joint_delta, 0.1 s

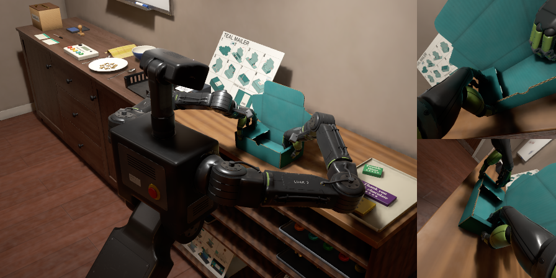R joints 77 47 -69 96 99 -62 -33, 512 -126 38, 13 7 -99, 24 96 10, 5, tips 16 42 121, 21 60 124, 5 63 125, -13 67 121, -27 69 109. L joints 80 30 -73 119 39 -99 78, 495 67 68, 19 1 -98, -98 -3 -19, 68, tips 15 -9 125, 21 -85 126, 6 -98 124, -13 -86 121, -28 -88 109. Torso joints 322. Base. Camera -675 -811 878, 64 59 -50, 68 -74 -1

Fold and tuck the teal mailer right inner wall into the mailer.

R504497496499493497510495t502520491i500489496m500495498r500497499l500495499 L494501503486518503496485t501494500i500500500m499508501r500501500l500499500 B500500500
